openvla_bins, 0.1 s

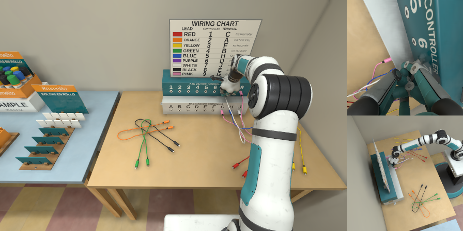R 298 -118 933, 0 45 89, 95 -27 13, 12, tips 0 24 106, 5 -8 147, 0 10 148, 3 -8 126, 23 9 81. Base. Head 0 45. Camera 1557, 0 -71 -71

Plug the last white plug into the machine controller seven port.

128 128 128 128 128 128 32 128 128 129 128 128 128 128 128 128 128 128 128 128 128 128 128 128 128 128 128
